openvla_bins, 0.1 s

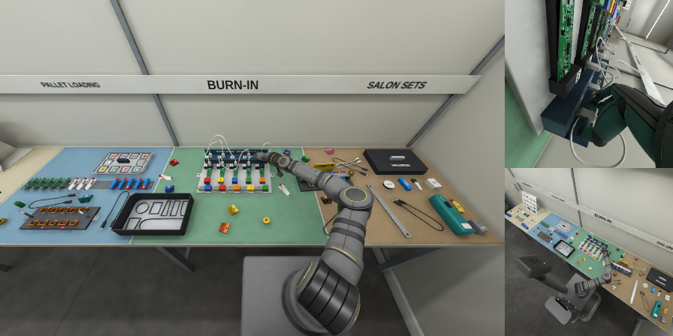R 49 -78 928, 1 -33 95, -99 -11 -3, 5, tips 13 26 90, 16 49 93, 5 38 52. Base. Head 0 48. Camera 699, 0 -67 -74

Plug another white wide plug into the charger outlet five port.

128 128 128 128 128 128 0 128 130 127 128 127 127 128 128 128 128 128 128 128 128
